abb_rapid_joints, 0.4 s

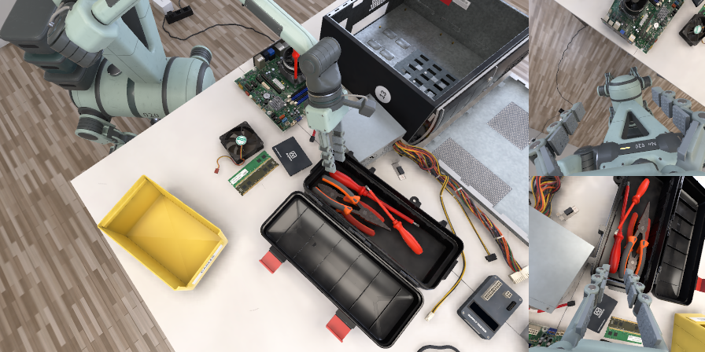R joints 122 -13 131 67 37 52 -3, 711 -436 122, 25 -37 -90, -53 -83 19, 29. L joints 143 24 -94 96 -40 101 -104, 372 23 327, 0 0 -100, 0 -100 0, 116. Torso joints 212. Camera 610 -748 764, -8 37 -92, 99 9 -5
T_ROB_R: MoveAbsJ [122.4,-12.7,130.7,67.2,37.1,52.3,-3.0], vmax, fine, tool0;
T_ROB_R: g_MoveTo 29.1;
T_ROB_L: MoveAbsJ [142.6,24.2,-94.1,96.4,-39.9,101.3,-104.3], vmax, fine, tool0;
T_ROB_L: g_MoveTo 116.0;
Set_torso [211.9];

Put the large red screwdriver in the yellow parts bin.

T_ROB_R: MoveAbsJ [118.7,-11.0,130.9,64.7,37.9,50.3,-2.5], vmax, fine, tool0;
